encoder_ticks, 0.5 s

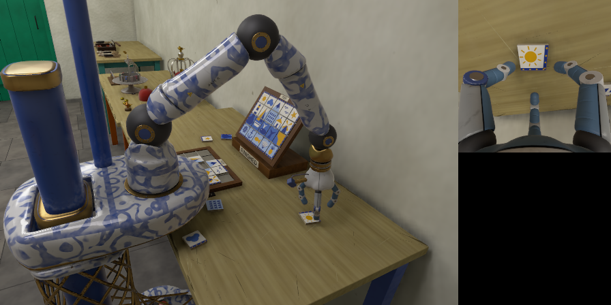R joints 24 43 6 104 -6 26 -63, 530 -161 46, 13 -3 -99, 66 74 7, 72, tips 0 -44 147, 38 22 147, -38 22 146. Torso joints 585. Base. Camera -67 -715 626, 39 79 -47, 90 -43 4
2318,2541,2111,3227,1977,2341,1337,72,0,-44,147,38,22,147,-38,22,146,585,0,0,2048

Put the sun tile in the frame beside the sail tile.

2318,2595,2107,3190,1972,2323,1336,65,0,-39,147,34,20,147,-33,19,146,585,0,0,2048
